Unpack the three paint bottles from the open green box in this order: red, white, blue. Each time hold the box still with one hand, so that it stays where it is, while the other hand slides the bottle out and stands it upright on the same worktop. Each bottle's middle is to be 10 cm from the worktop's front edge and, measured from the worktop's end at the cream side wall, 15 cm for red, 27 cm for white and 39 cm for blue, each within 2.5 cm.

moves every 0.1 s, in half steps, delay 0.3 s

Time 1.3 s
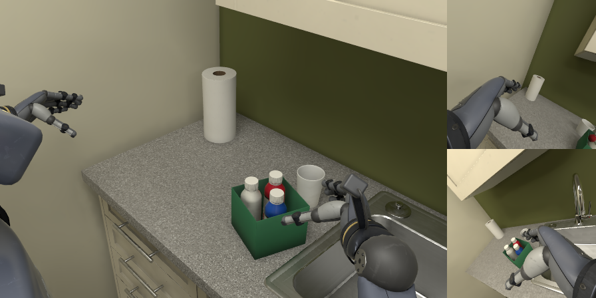C532 R535618403437544564570495571096t515488623i521606624m504606625r487607622l472604602e536641286 L410622490586547521509527404096t515512623i521394624m504394625r487393622l472396602e360683433

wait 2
Ri501500500r500489501l500498501
Ri502500500m501500500r500458494l502476507
Ri502500500m502500500r502437467l506446496
Rm502500500r503450448l507440468
Rl505463455
Rr501497480l501490465
Rl500500486
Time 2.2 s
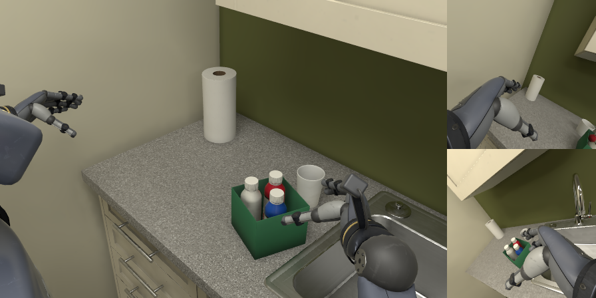C532 R535618403437544564570495571096t515488623i523605624m505606625r489549602l476561605e536641286 L410622490586547521509527404096t515512623i521394624m504394625r487393622l472396602e360683433

Rr500501495l500501494
hold
Rr500500498 Li501500500r500511501l500502501
Rr500500499 Li502500500m501500500r500542494l502524507
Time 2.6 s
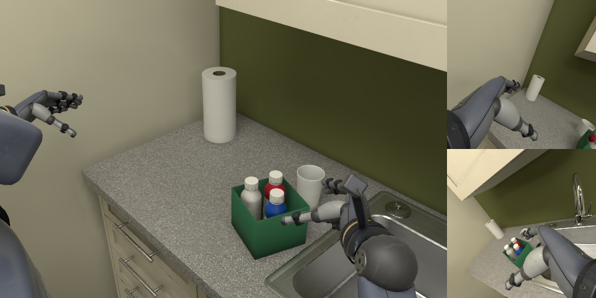C532 R535618403437544564570495571096t515488623i523606624m506606625r490539570l478538562e536641286 L410622490586547521509527404096t515512623i521394624m504394625r487393622l472396602e360683433

Li502500500m502500500r502563467l506554496
Lr503550448l507560468
Ll505537455
Ll501510465
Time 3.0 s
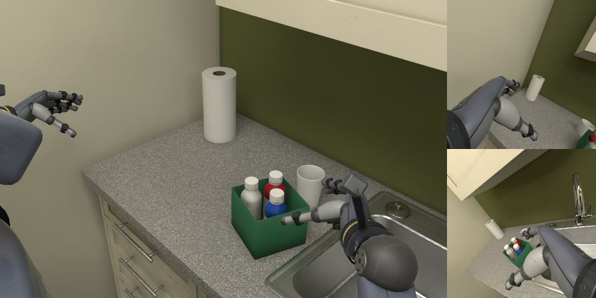C532 R535618403437544564570495571096t515488623i523606624m506606625r490540566l479539560e536641286 L410622490586547521509527404096t515512623i523395624m505394625r487424620l473412608e360683433

Ll500500486
Rt500501500i500498501m500499500 Lt500499500i500502501m500501500r500499495l500499494
R501504507497500500500t500509501i500488501m500491500 L510502499t500491501i500512501m500509500
R503510521496502498500t500512501i500486501m500488500 L523504498499502501500t500489501i500514501m500512500
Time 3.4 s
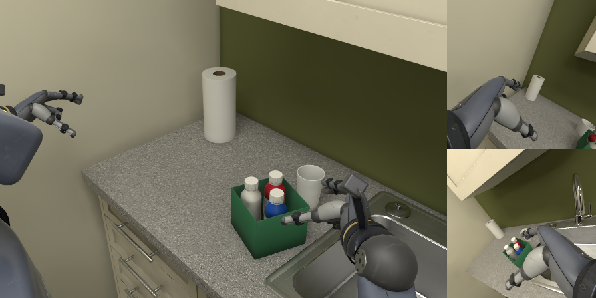C532 R535618403437543564570495571096t515488623i523606624m506606625r490540566l479539560e536641286 L410622490586547521509527404096t515512623i523394624m506394625r490461571l478461564e360683433

R507522544490504498500t500514501i501489500m500488500 L548510497497504505500t500486501i501511500m500512500
R512536567486506496500t500510501i501490500m500488500 L575514497495506507500t500487500i501510499m500512500
R514544584483506496500t500507500i500489500m500488500 L594518497494506508500t500489500i500504500m500511500
R516548590480508496500t500507500i500489500m500488500 L599520497494506508500t500494500i500505500m500505500
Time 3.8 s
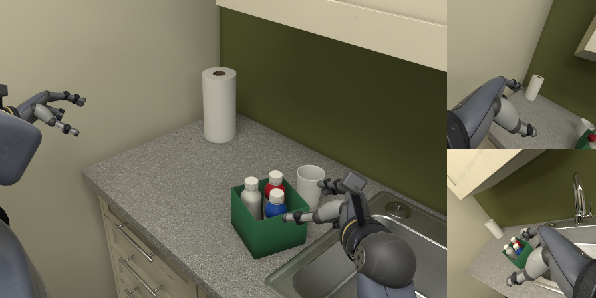C532 R535620406438545564570497571082t515498624i523592626m506596625r490540566l479539560e537641291 L413622489586547520508526404082t515502624i523408626m506404625r490460566l479461560e361683434

R515548592480508496500t500508500i500489500m500488500 L601520496494506508500t500498500i500502500m501500500
R513546590482508495500t500510500i500488500m500488500 L601520493494508508500t500493500i500505500m500502500r500500499l500500499
R513546590481508493500t500510500i500488500m500488500 L601520493494508508500t500501500i500501500m500501500r499500500l501500500
R516548590479508495500t500510500i500494500m500495500 L602520495494506508500t500494500i500503500m500504500r500500499l500500499
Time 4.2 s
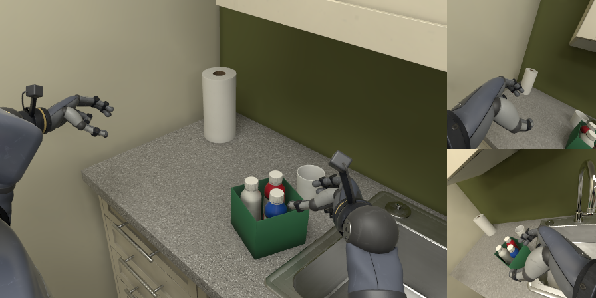C532 R539629423442555560574504568057t515508625i524580626m506581625r490540566l479539560e540642310 L433627488583553514502522403061t515490624i524415625m506415625r490460566l479461560e365680441

R516548590480508496500t500510500i500497500m500495500 L601520496494506508500t500502500i500499500m500501500r500500501l500500501
R515548592482508495500t500502499i500497499m500497499 L602520495492508509500
R514544584482508495500t501508498i499494498m500493498r500500498l500500498 L602520495492508509500i500499500
R511538573485508495500t500503500i500499500m500499500r499500500l501500500 L602520495494506508500
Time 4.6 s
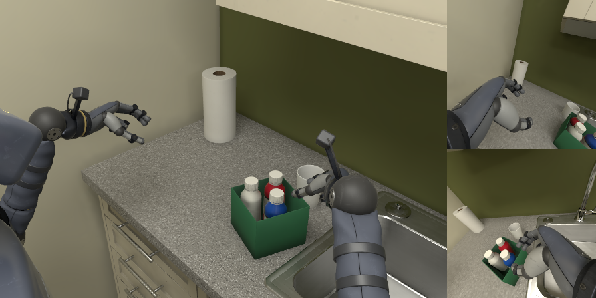C532 R542640442446565554577511563033t515521625i524567626m506569625r490540566l479539560e539639330 L455631486580559508496518402054t515487624i524418625m506417625r490460566l479461559e375676449

R510528553489506497500t500510498i500497499m500497499r500500499l500500499 L601520493494506508500t500501500r500500499
R506516527t499500501i500503501m500502501r500500501l500500501 L601520493494508508500
R504504510499502499500 L601520493494508508500
Ri500503501 L601518493494506508500
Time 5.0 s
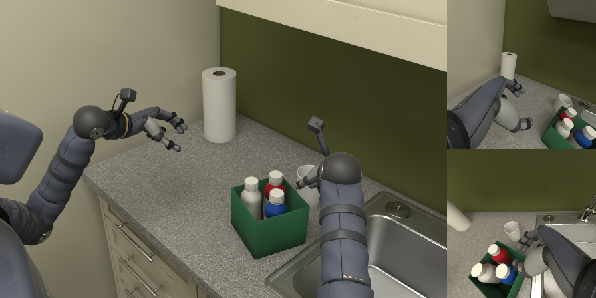C532 R545649459451573547580517558022t516527624i523564625m506565625r490540565l479539559e534635347 L476636485576565500490512401057t515489624i524417625m506417625r490460567l478461560e392673453

Rt500499500 L601518493494506508500
L602520495494508508500
L599520494494508508500
L597520494495506507500
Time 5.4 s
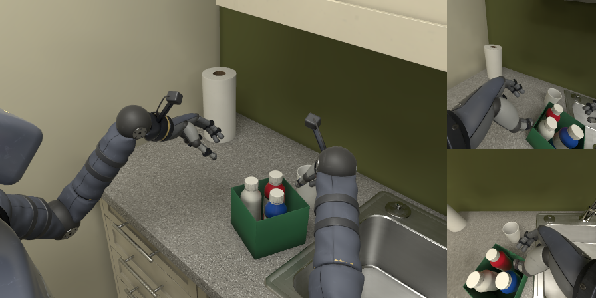C532 R546650462452574547581517556024t515527625i523566625m506566625r490540566l478539560e533634349 L498640483571570493484507401058t515489624i524417625m506417625r490460566l478461560e409669453

L580516496496504504500
L554510497496504504500
L528506499
hold
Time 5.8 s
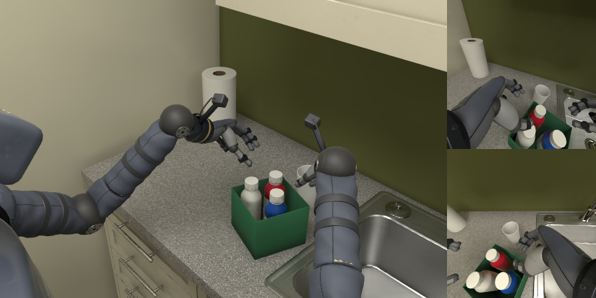C532 R546651462452574547581517556024t515527624i523566626m506566625r490540566l478539560e533634349 L519645481566574487479502402058t515489624i524417625m506417625r490460566l478461560e423663451

hold
hold
R500502500
R500514508
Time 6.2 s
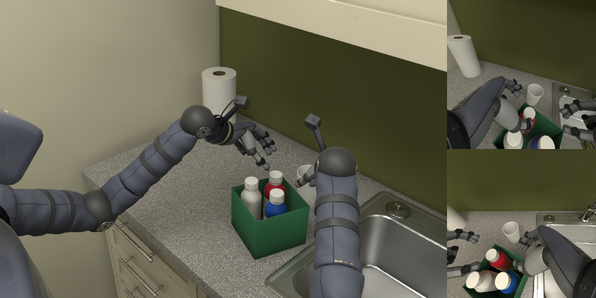C532 R546651462452574547581517556024t515527624i523566626m506566625r490540566l478539560e533634349 L525646481565574485477500403058t515489624i524417625m506417625r490460566l478461560e426662450

R498530518
R495552521
R495564515500502500500
R498560507
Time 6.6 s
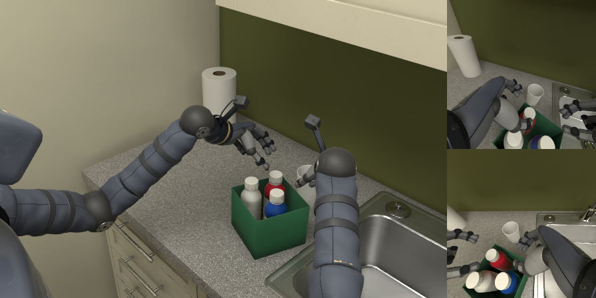C532 R546653463452574547581517556024t515527624i523566626m506566625r490540566l478539560e532635350 L524646481565574485477500403058t515489624i524417625m506417625r490460566l478461560e426662450

R501548501
R500536500
R499530499
R500518500
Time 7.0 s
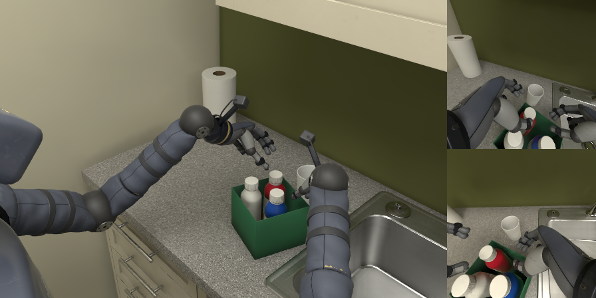C532 R545665466452574547581517556024t515527624i524566626m506566625r490540566l478539560e530640351 L524646481565574485477500403058t515489624i524417625m506417625r490460566l478461560e426662450

hold
hold
hold
Rt500505500i500495500m500495500 L510510494t500495500i500505500m500505500e497494508
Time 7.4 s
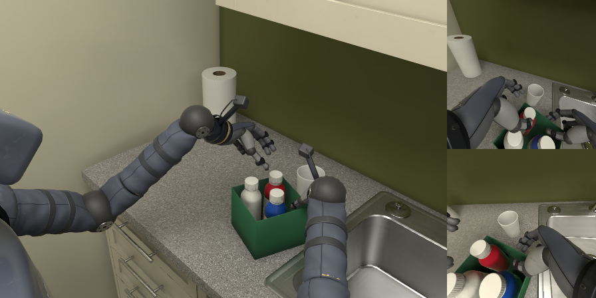C532 R545670466452574547581517556024t515527624i524566626m506566625r490540566l478539560e529642351 L524646481565574485477500403058t515489624i524417625m506417625r490460566l478461560e426662450

L520522490501500501500e495490512
Rt500505500i500494500m500495500 L522538489t500495500i500505500m500505500e497500503
Rt500504500i500494500m500495500 L520546490500500503500t500496500i500505500m500505500
Rt500504500i500494500m500495500 L512548492t500496500i500505500m500505500
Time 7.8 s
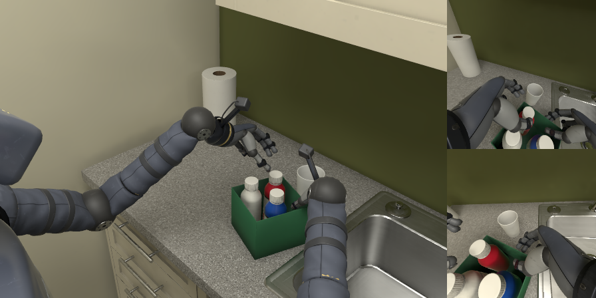C532 R545670466452574547581517556017t515531624i524563626m506562625r490540566l478539560e529642351 L526648480565575485477500403051t515486624i524421625m506420625r490460566l478461560e425661451

Rt500504500i500494500m500495500 L504536496t500496500i500505500m500505500
Rt500504500i500494500m500495500 L499520499t500496500i500505500m500505500
Rt500504500i500499499m500495500 Lt500496500i500505500m500505500
Rt500504500m500495500 L500500500t500496500i500505500m500505500
